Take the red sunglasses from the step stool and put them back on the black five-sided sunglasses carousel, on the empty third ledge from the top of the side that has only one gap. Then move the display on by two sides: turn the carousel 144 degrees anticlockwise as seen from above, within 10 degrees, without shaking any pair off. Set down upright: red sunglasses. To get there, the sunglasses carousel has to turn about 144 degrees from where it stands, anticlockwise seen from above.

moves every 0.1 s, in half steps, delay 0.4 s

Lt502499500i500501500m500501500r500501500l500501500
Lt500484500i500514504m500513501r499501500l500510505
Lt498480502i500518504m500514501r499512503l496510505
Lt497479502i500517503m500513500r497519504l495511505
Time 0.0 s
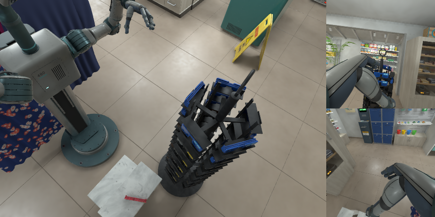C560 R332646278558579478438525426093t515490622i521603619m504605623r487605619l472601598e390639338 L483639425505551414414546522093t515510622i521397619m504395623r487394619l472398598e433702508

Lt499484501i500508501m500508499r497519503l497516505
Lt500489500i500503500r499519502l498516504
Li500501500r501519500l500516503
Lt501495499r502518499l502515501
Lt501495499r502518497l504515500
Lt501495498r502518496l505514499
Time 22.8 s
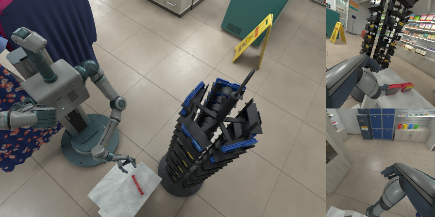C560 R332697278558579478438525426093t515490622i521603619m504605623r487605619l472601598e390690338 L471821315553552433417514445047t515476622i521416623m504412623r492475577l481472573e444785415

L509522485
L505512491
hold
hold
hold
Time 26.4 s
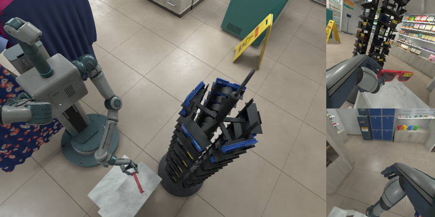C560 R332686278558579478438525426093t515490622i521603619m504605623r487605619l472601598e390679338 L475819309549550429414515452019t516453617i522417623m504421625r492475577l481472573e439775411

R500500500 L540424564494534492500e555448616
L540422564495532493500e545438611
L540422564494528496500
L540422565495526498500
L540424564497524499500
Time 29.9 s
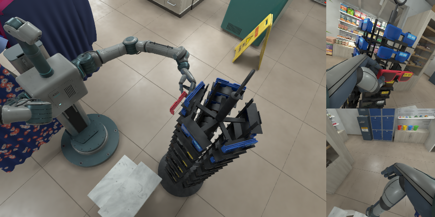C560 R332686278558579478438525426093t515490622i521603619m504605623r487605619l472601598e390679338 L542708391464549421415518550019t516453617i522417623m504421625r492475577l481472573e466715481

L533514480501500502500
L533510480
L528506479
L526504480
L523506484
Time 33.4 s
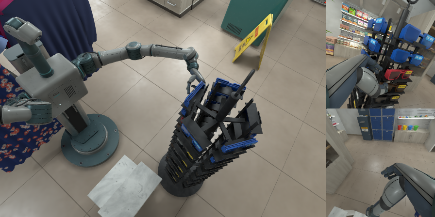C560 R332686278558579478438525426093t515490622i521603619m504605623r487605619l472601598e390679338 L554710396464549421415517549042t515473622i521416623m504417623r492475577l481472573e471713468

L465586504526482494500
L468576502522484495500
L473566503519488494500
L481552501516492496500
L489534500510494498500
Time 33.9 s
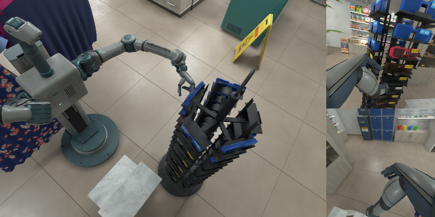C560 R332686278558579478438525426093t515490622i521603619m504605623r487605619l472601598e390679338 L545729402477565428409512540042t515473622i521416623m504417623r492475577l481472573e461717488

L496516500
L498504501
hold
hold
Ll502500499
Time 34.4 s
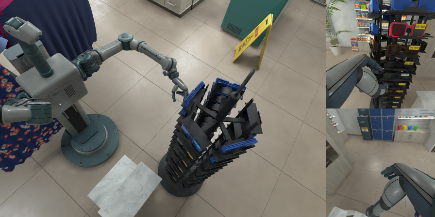C560 R332686278558579478438525426093t515490622i521603619m504605623r487605619l472601598e390679338 L540744403486575436406510533042t515473622i521416623m504417623r492475577l481472573e456720495

Lt514493500i501490498m500495500r500499502
Lt538476493i502470491m500483500r499493516l501497504
Lt550458479i504455479m500460494r495454541l493477525
Lt538444463i505455472m501448483r489405529l483442530
Lt505441456m501456480r492398503l476419508
Lt490459467m501476484r496428482l484430487
Lt489482485i500498498m500490491l491466485
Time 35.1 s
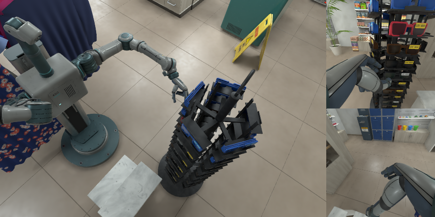C560 R332686278558579478438525426093t515490622i521603619m504605623r487605619l472601598e390679338 L540744403486575436406510533044t540461621i522398619m503407623r491471586l482470575e455720495

Lt494497499i500504505m500501501r500491492l499492494
Lt496508510i501511511m500540520r501518512l499504503
Lt490515517i503516514m501593508r504569517l506534515
Lt481520517i503520515m501606474r508602487l517570502
Lt481517511i501518511m501577453r508589459l521576477
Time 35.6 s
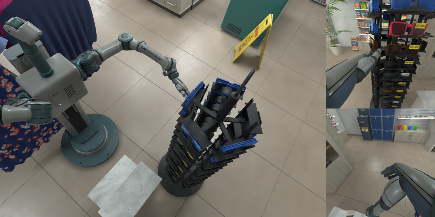C560 R332686278558579478438525426093t515490622i521603619m504605623r487605619l472601598e390679338 L540744403486575436406510533024t559398574i527361594m504356603r483364599l459386588e455720495

Lt485510504i500513507r505548455l512554464
Lt492503501m500506486
Lt497503501m500501493r501503491l506504487
L503500497r500500495l501500496
L515502485500498500500r500500496l502500497
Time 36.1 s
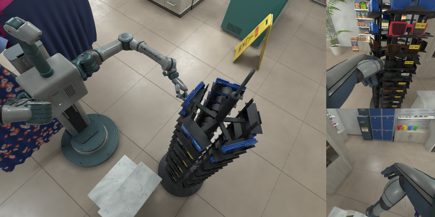C560 R332686278558579478438525426093t515490622i521603619m504605623r487605619l472601598e390679338 L540744403486575436406510533000t538418594i529385614m505468586r491468587l473461587e455720495

L529506471t500501500
L533506460t499500500
L532504458500498500500l501500500
L525500466500496500500r500500499
L513500475500494500500
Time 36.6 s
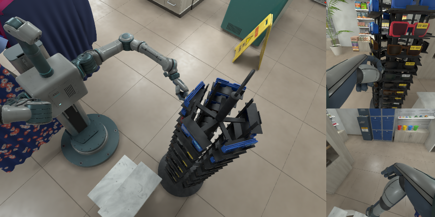C560 R332685278558579478438525426093t515490622i521603619m504605623r487605619l472601598e390679338 L543744401486575436406510532000t533422595i529390615m506471574r492474570l481471565e457720494

L499500483502492499500
L484500487501490497500
L476500489500492496500
L470500485500494494500
L463504479503492492500
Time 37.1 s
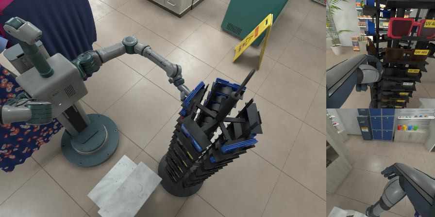C560 R332686278558579478438525426093t515490622i521603619m504605623r487605619l472601598e390679338 L549745392488576436405510529000t532422595i529390615m506471574r492474569l481471564e463717485

L455504469504492490500
L443504457505492487500
L438504446507490486500e504504498
L441504438507488486500i502504502e515504483
L447506436510488487500i503504502
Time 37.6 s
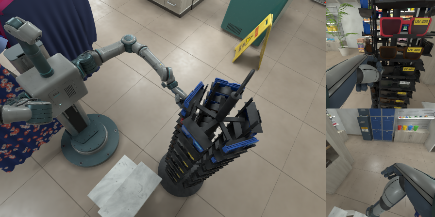C560 R332685278558579478438525426093t515490622i521603619m504605623r487605619l472601598e390679338 L542746388498577437403515521000t532422595i527387614m506471574r492474569l481471564e461718488

L454506431510488487500i503505502
L460504426510488487500
L466504423510488487500
L473504420512488486500
L481504423512488488500
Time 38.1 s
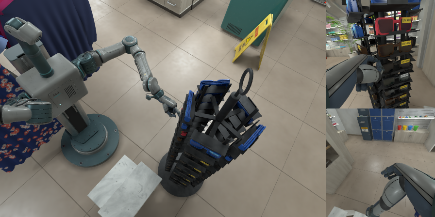C560 R332685278558579478438525426093t515490622i521603619m504605623r487605619l472601598e390679338 L528747373515581443404526511000t532422595i528388615m506471574r492474569l481471564e463718486

L487504427511488491500
L493504438512490493500i502499500
L498502449510492494500
L502502462507494495500i502497499e507500449
L501502471505496496500i502498499e504504464
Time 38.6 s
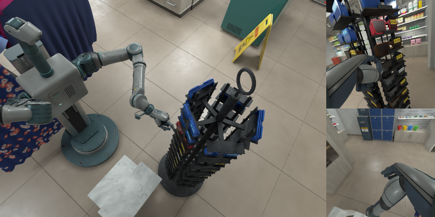C560 R332686278558579478438525426093t515490622i521603619m504605623r487605619l472601598e390679338 L522748354530583453407536503000t532422595i529393617m506471574r492474569l481471564e472714467

L487500475504498498500i501498499e502500469
L473498481i501498499e500496480
L461498505496506502500i500498499e499500518
L459498537492510506500i499499499e496508558
L471496575487512510500i498500500
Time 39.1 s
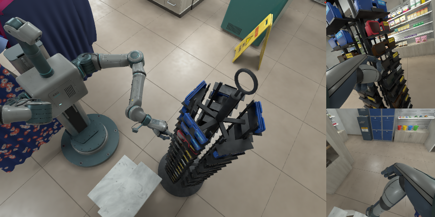C560 R332685278558579478438525426093t515490622i521603619m504605623r487605619l472601598e390679338 L522749343537584461408540499000t532422595i530392617m506471574r492474569l481471564e475713450

L487496599486516512500
L504494607488516512500
L517494608488516514500
L533496603489516515500
L545496603491516515500
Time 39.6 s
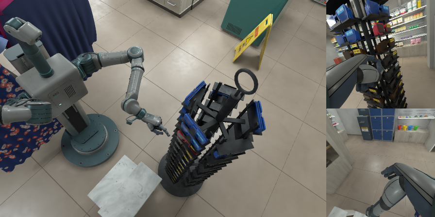C560 R332686278558579478438525426093t515490622i521603619m504605623r487605619l472601598e390679338 L513748352530583453406535503000t532422595i529390616m506471574r492474569l481471564e474714460

L557494593491516515500
L571492585492516516500
L583494578494516516500
L590494564494514516500
L592496544495516513500
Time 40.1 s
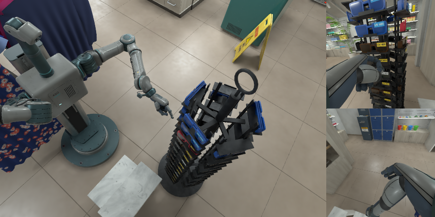C560 R332685278558578478438525426093t515490622i521603619m504605623r487605619l472601598e390679338 L519747380510580441404523514000t532422595i529390616m506471574r492474569l481471564e459719491

L585498516497516508500
L570498490500510504500
L546500470
L516500471500496500500
L491500484499492498500
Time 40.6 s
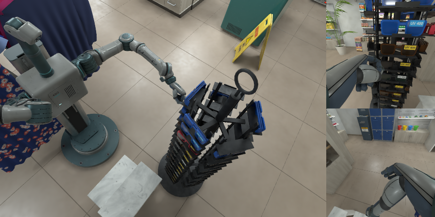C560 R332685278558578478438525426093t515490622i521603619m504605623r487605619l472601598e390679338 L541745396490576436404511527000t532422595i529390616m506471574r492474569l481471564e457720494

L478500488500492496500
L470502486501492493500
L465504480503492492500
L459502474503492492500
L447502462504492490500i502502501
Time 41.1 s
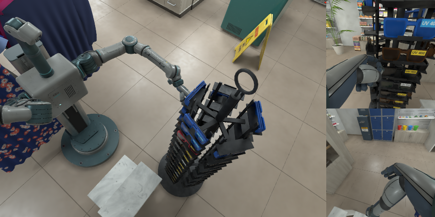C560 R332686278558579478438525426093t515490622i521603619m504605623r487605619l472601598e390679338 L548745391490576435404510527000t532422595i529390616m506471574r492474569l481471564e463717485

L439504452507490486500i503503501
L438504441507488486500
L445504436509488485500e519498477
L449504430509488485500i503503501
L455504428509488485500
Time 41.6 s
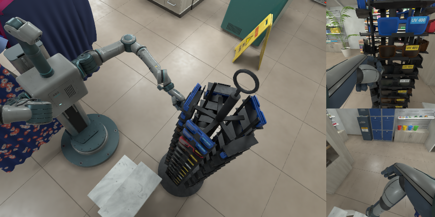C560 R332685278558579478438525426093t515490622i521603619m504605623r487605619l472601598e390679338 L538746384502578438403517518000t532422595i527387615m506471574r492474569l481471564e460718489

L462502425509488485500
L468502424510488487500
L476502428511490489500
L486502434511490491500i503500500
L490502441510492492500i503499500e521494426
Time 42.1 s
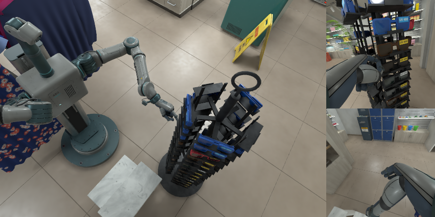C560 R332685278558579478438525426093t515490622i521603619m504605623r487605619l472601598e390679338 L526748368520581446405529508000t532422595i528391616m506471574r492474569l481471564e465716482

L494502448510492492500i503498499
L499502455508492494500
L500502463507494495500i501498499
L502502473505496496500i501497499
L502500480504498498500
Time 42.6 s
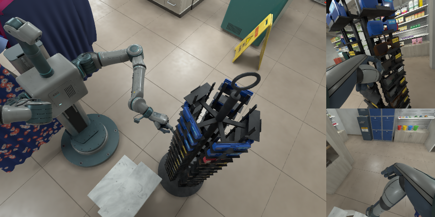C560 R332685278558579478438525426093t515490622i521603619m504605623r487605619l472601598e390679338 L522748351532584456407537502000t532422595i530392617m506471574r492474569l481471564e473713462

Li500497499
Li500497498
L500500500i500498499
Li500498498
L497500499i500497499
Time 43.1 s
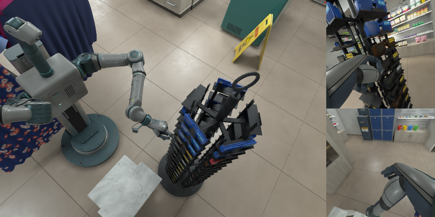C560 R332686278558579478438525426093t515490622i521603619m504605623r487605619l472601598e390679338 L522749343537585461408540499000t532422595i530391616m506471574r492474569l481471564e475711449

L481500495
L459498491498502501500
L445498493i500501500
L435500499498502501500
L423502513i499502501e499502509
L411500525e499502513
L412500528e499496513
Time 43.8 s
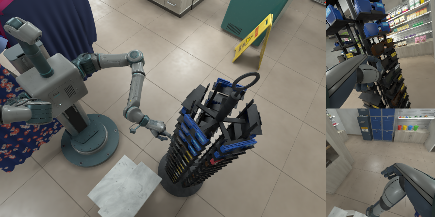C560 R332686278558579478438525426093t515490622i521603619m504605623r487605619l472601598e390679338 L518749342536584461408540500000t532422595i529387615m506471574r492474569l481471564e475711449

L418500526e500496504
L439500521501500502500
L462500514
L482502508
hold
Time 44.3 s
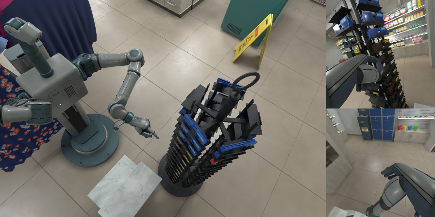C560 R332685278558579478438525426093t515490622i521603619m504605623r487605619l472601598e390679338 L496749345536584459408539500000t532422595i529390616m506471574r492474569l481471564e475710451

L500500500
hold
hold
Lt500507507i499501500m500499505r500500501
Lt497528522i497503502m500493522r499500513l500500505
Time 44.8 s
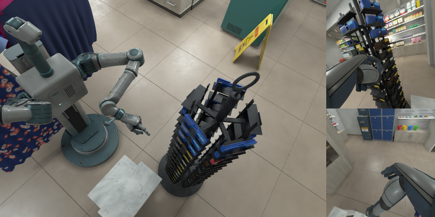C560 R332686278558579478438525426093t515490622i521603619m504605623r487605619l472601598e390679338 L486749349535584459408539500000t532422595i529390616m506471574r492474569l481471564e475710451

Lt491560530i494505503m499465544r497483540l497491525
Lt487570523i494506503m498434544r494444551l492463540
Lt487563508m499440528r496423536l490435531
Lt489540498m499455508r497436513l493440513
Lm500478499r501471499l497459495
Lr501490498l501484494
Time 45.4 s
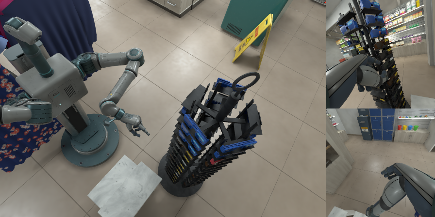C560 R332686278558579478438525426093t515490622i521603619m504605623r487605619l472601598e390679338 L487749349535584459408539500019t528458621i524393618m505455607r491468595l480469579e475710451

Lr501496499l501492496
hold
Ll500498499
hold
hold
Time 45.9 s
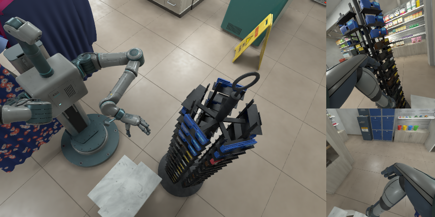C560 R332686278558579478438525426093t515490622i521603619m504605623r487605619l472601598e390679338 L487749349535584459408539500093t515510622i522397619m504395623r487397620l471401600e475710451

hold
hold
hold
hold
hold
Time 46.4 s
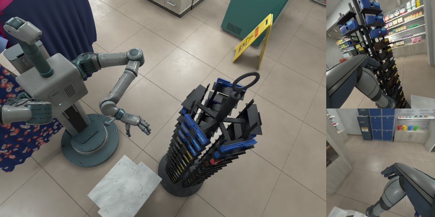C560 R332686278558579478438525426093t515490622i521603619m504605623r487605619l472601598e390679338 L487749349535584459408539500093t515510622i522397619m504395623r488395620l472398598e475710451

hold
hold
hold
hold
hold
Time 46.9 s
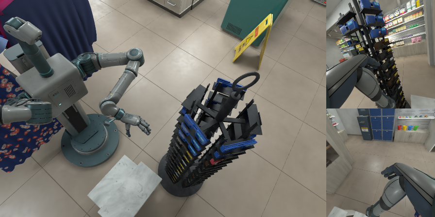C560 R332686278558579478438525426093t515490622i521603619m504605623r487605619l472601598e390679338 L487749349535584459408539500093t515510622i522397619m504395623r488395620l472398598e475710451

done
